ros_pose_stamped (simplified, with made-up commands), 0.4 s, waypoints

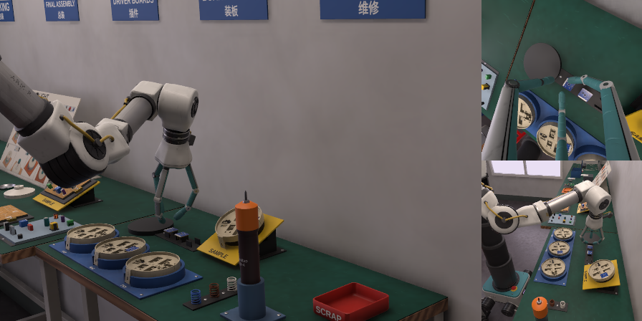R 577 71 835, -2 31 -95, 6 -95 -31, 33, tips 0 -25 199, 19 11 199, -19 11 200. Camera -186 -1420 1344, 54 81 -23, 83 -56 -6
pose: {position: {x: 0.5772, y: 0.0707, z: 0.8346}, orientation: {x: -0.987, y: -0.030, z: 0.006, w: 0.158}}
gripper: {position: 0.0326}
thumb: {thumb_x: 0.0000, thumb_y: -0.0246, thumb_z: 0.1994}
index: {index_x: 0.0186, index_y: 0.0111, index_z: 0.1994}
middle: {middle_x: -0.0185, middle_y: 0.0115, middle_z: 0.1996}

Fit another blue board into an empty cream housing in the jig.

pose: {position: {x: 0.5785, y: 0.0688, z: 0.8103}, orientation: {x: -0.986, y: -0.031, z: 0.003, w: 0.163}}
gripper: {position: 0.0365}
thumb: {thumb_x: 0.0000, thumb_y: -0.0248, thumb_z: 0.1995}
index: {index_x: 0.0216, index_y: 0.0121, index_z: 0.1994}
middle: {middle_x: -0.0215, middle_y: 0.0125, middle_z: 0.1996}
